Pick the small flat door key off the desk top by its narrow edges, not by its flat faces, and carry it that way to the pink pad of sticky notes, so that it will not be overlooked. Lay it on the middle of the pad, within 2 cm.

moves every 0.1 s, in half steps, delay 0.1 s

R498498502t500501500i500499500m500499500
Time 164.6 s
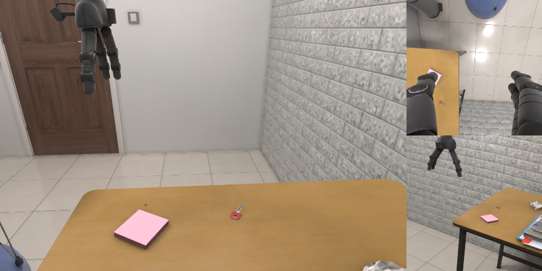C522 R440531414500600500493500600152t500408677i515590678m485590678e396408322

R504500498500498500500t500509500i500491500m500491500
R517504491500494500500t500512500i500488500m500488500
R533510480500490500500t500511500i500489500m500489500
R548516469500482500500t500509499i500490499m500490499
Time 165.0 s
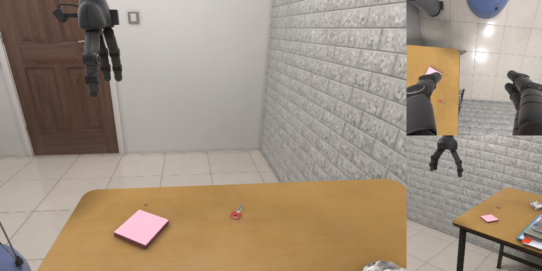C522 R442532413500600500490500600139t500418677i515580679m485580679e396409321

R563522460500478500500t500507500i500489500m500489500
R575526454500476498500t500506500i500489500m500489500e508516504
R581528451500476498500t500506500i500489500m500489500e509516509
R583530449500476498500t500507500i500489500m500489500e511520511
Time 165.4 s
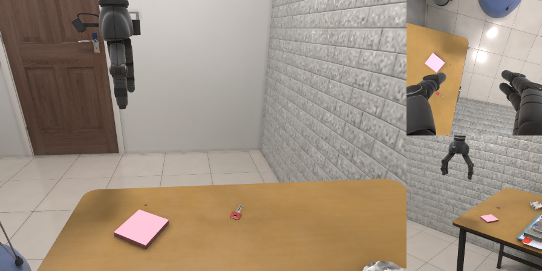C522 R457538404499600500474500597118t500427677i515568678m485568678e397412321

R585532447500476498500t500507500i500489500m500489500
R585534447500476498500t500508500i500489500m500489500
R585534449498476496500t500508500i500488500m500488500
R585536449498476496500t500509500i500488500m500488500e523554521
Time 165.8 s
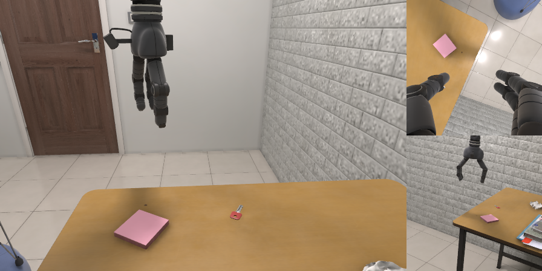C522 R476546392498600500457499590097t500435677i515555678m485555678e400416324

R583538449500476498500t500509500i500488500m500488500e525560526
R583542447500476498500t500509500i500488500m500488500e526570530
R581544449498476496500t500509500i500488500m500488500e528572538
R579550451498476496500t500510500i500488500m500488500e527574546
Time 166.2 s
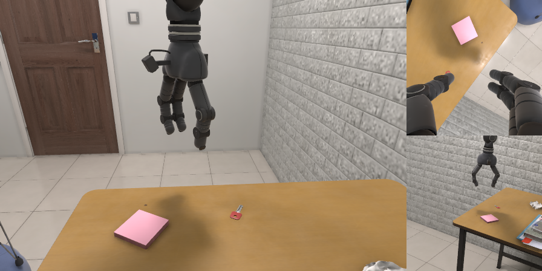C522 R495554381498600501441498581072t500446677i515541678m485541678e404427329

R575552456500476496500t500511500i500487500m500487500e527582552
R569556458500476498500t500512500i500487500m500487500e526586562
R560558464498476496500t500512500i500488500m500488500e524586570
R550556471498476496500t500513500i500494500m500494500e518590573
